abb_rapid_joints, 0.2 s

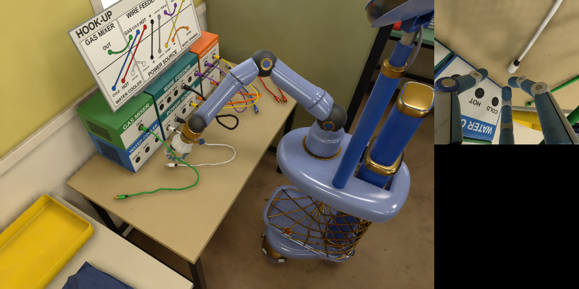R joints -7 51 42 91 -75 34 -25, 596 350 867, 47 21 -86, -41 91 0, 28, tips 0 -44 146, 10 6 146, -10 6 146. Torso joints 500. Base. Camera -32 928 1911, 36 -53 -76, -85 -52 -4
MoveAbsJ [-7.5,50.8,41.6,91.3,-74.9,33.8,-24.8], vmax, fine, tool0;
g_MoveTo 28.3;
Set_thumb [0.0,-43.6,146.3];
Set_index [10.0,5.8,146.3];
Set_middle [-9.9,5.8,146.4];
Set_torso [500.2];
Set_base [0.0,0.0,0.0];

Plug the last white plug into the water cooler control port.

MoveAbsJ [-9.6,51.9,41.2,89.3,-75.3,34.2,-24.4], vmax, fine, tool0;
g_MoveTo 28.9;
Set_index [10.1,5.7,146.3];
Set_middle [-10.5,5.5,147.2];
